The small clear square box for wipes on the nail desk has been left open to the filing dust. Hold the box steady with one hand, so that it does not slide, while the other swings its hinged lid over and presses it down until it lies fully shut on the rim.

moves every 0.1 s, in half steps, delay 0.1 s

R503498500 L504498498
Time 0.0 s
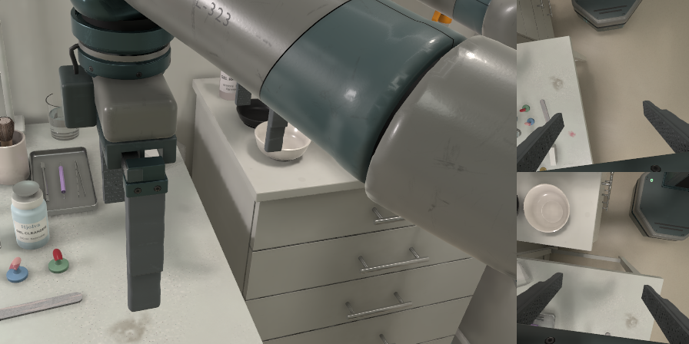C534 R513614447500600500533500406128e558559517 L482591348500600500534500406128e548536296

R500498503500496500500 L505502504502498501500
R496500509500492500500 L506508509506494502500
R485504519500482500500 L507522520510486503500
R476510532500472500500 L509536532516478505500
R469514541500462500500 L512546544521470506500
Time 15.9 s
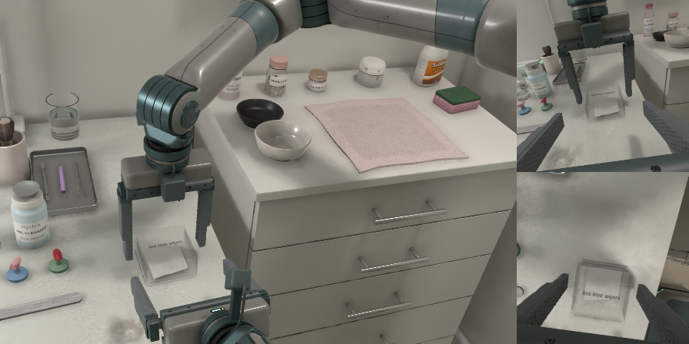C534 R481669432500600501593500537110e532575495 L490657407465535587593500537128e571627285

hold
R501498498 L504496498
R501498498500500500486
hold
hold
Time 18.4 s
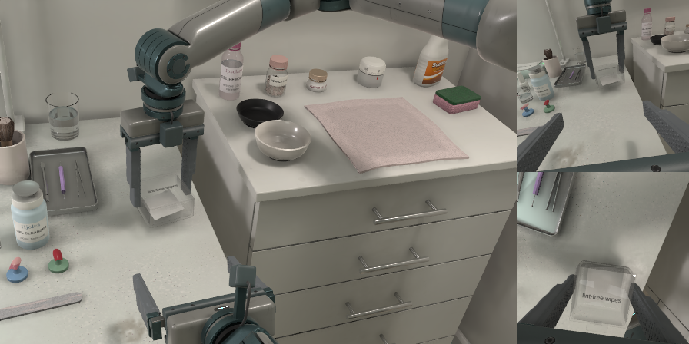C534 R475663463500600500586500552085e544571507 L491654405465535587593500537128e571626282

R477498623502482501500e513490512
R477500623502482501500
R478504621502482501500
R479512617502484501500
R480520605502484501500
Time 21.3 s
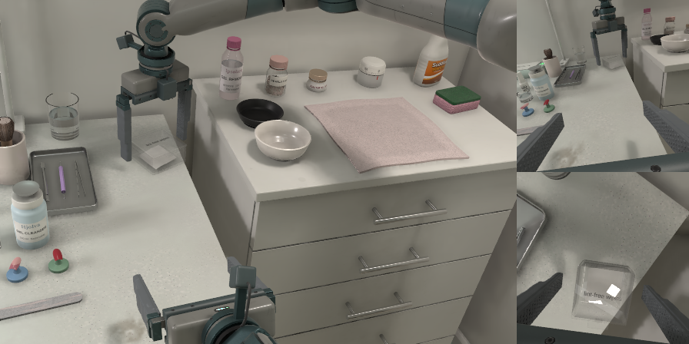C534 R466668508500600500572500570128e547572509 L491654405465535587593500537128e571626282

R503396500
R504384498
R504378498
R504384498e504470505
R504406498
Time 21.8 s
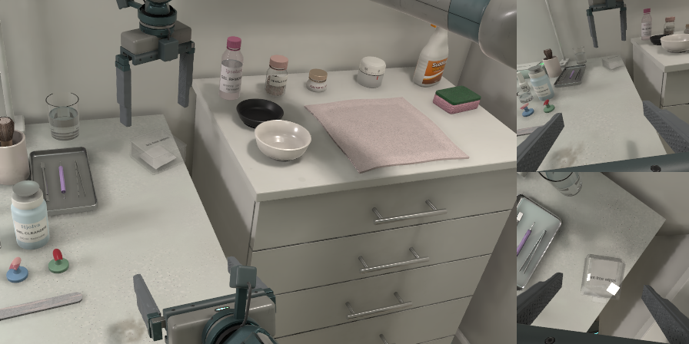C534 R466649508499600500572500570128e551566513 L491654405465534587593500537128e571626282

R503432500
R503464500
hold
hold
hold
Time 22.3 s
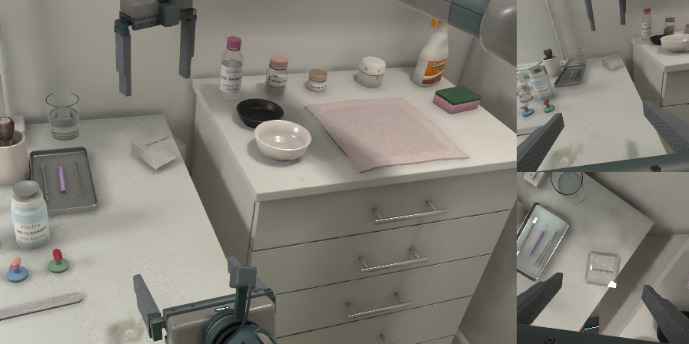C534 R466633508500600500572500570128e552562513 L491654405465534587593500537128e571626282

hold
hold
hold
hold
hold
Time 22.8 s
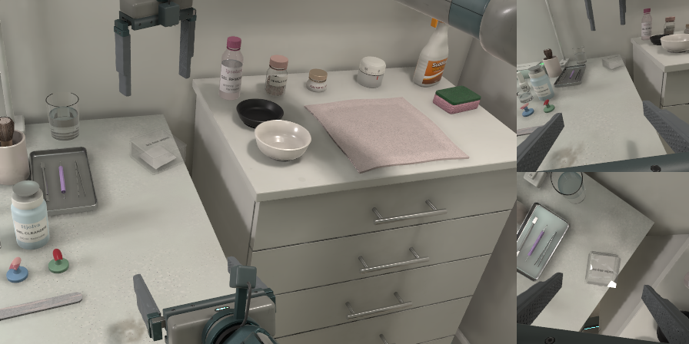C534 R466633508500600500572500570128e552562513 L491654405465535587593500537128e571626282

hold
hold
hold
hold
hold
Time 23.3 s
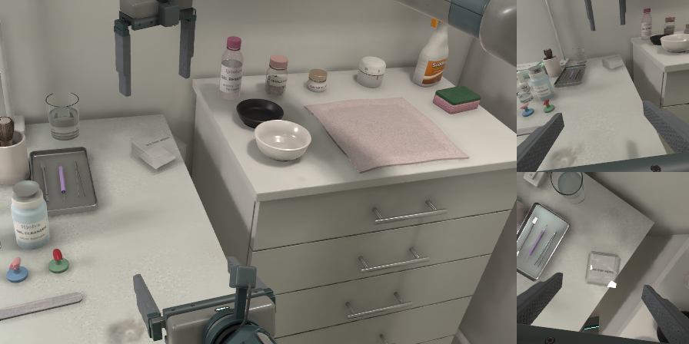C534 R466633508500600500572500570128e552562513 L491654405465535587593500537128e571626282

done
